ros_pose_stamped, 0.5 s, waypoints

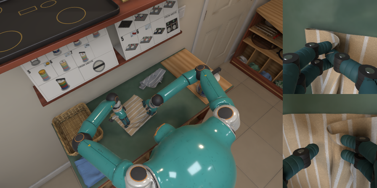R 443 -81 30, 38 7 -92, -91 -16 -38, 30, tips 0 -24 145, 12 23 146, -12 23 146. L 411 104 55, -36 -7 -93, 91 17 -37, 0, tips 0 3 146, 12 -5 147, -12 2 145. Base. Camera -78 271 1148, 48 -29 -83, -55 -84 -3
right_pose: {position: {x: 0.4425, y: -0.0806, z: 0.0298}, orientation: {x: -0.752, y: 0.630, z: -0.125, w: 0.149}}
right_gripper: {position: 0.0299}
right_thumb: {thumb_x: 0.0000, thumb_y: -0.0242, thumb_z: 0.1450}
right_index: {index_x: 0.0115, index_y: 0.0228, index_z: 0.1464}
right_middle: {middle_x: -0.0115, middle_y: 0.0229, middle_z: 0.1464}
left_pose: {position: {x: 0.4111, y: 0.1045, z: 0.0548}, orientation: {x: -0.627, y: -0.756, z: 0.146, w: 0.118}}
left_gripper: {position: 0.0000}
left_thumb: {thumb_x: 0.0000, thumb_y: 0.0029, thumb_z: 0.1456}
left_index: {index_x: 0.0115, index_y: -0.0051, index_z: 0.1467}
left_middle: {middle_x: -0.0115, middle_y: 0.0015, middle_z: 0.1450}
base: {forward: 0.0000, left: 0.0000, turn_left: 0.000}

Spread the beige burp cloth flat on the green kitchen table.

right_pose: {position: {x: 0.4429, y: -0.0811, z: 0.0285}, orientation: {x: -0.761, y: 0.636, z: -0.085, w: 0.097}}
right_gripper: {position: 0.0294}
right_thumb: {thumb_x: 0.0000, thumb_y: -0.0245, thumb_z: 0.1450}
right_index: {index_x: 0.0115, index_y: 0.0223, index_z: 0.1465}
right_middle: {middle_x: -0.0115, middle_y: 0.0227, middle_z: 0.1464}
left_pose: {position: {x: 0.4110, y: 0.1043, z: 0.0551}, orientation: {x: -0.627, y: -0.756, z: 0.146, w: 0.118}}
left_thumb: {thumb_x: 0.0000, thumb_y: -0.0274, thumb_z: 0.1243}
left_index: {index_x: 0.0115, index_y: 0.0198, index_z: 0.1321}
left_middle: {middle_x: -0.0115, middle_y: 0.0223, middle_z: 0.1326}
base: {forward: 0.0001, left: 0.0002, turn_left: 0.000}
